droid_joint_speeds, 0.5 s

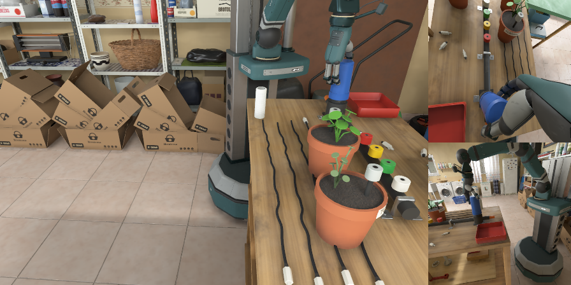R joints 7 33 69 77 58, 628 -37 995, -25 55 -80, 33 -73 -60, 67, tips 15 2 124, 21 84 125, 4 84 125. Torso joints 526. Base. Camera 1338 -657 1249, -83 25 -50, 29 96 -1

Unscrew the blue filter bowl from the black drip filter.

[-0.09, 0.21, -0.36, 0.14, -1.94, 0.46, 0.000, 0.000, 0.000, 0.000, 0.000, 0.000, 0.000, 0.000, 0.000, 0.000, 0.000, 0.000, 0.000]
